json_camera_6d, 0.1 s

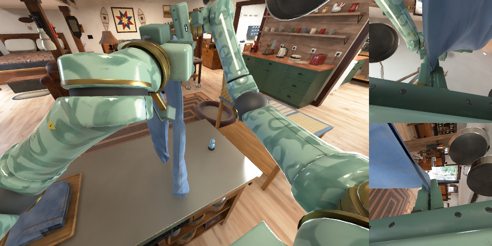R -101 -270 416, -97 24 7, -22 -70 -68, 4. L -14 -166 284, 28 -65 70, -96 -18 22, 4. Base. Head -26 37. Camera 1621, 0 -80 -60
{"right": {"position": [-0.101, -0.270, 0.416], "rotation": [0.108, 0.670, -0.734, -0.224, -0.703, -0.675], "gripper": 0.004}, "left": {"position": [-0.014, -0.166, 0.284], "rotation": [0.022, 0.738, 0.674, -0.958, -0.176, 0.225], "gripper": 0.004}, "base": [0.000, 0.000, 0.000], "head": [-0.451, 0.648]}

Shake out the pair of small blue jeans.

{"right": {"position": [-0.102, -0.269, 0.416], "rotation": [0.108, 0.670, -0.734, -0.220, -0.704, -0.675], "gripper": 0.000}, "left": {"position": [-0.013, -0.166, 0.284], "rotation": [0.023, 0.740, 0.672, -0.958, -0.176, 0.226], "gripper": 0.000}, "base": [0.000, 0.000, 0.000], "head": [-0.448, 0.647]}
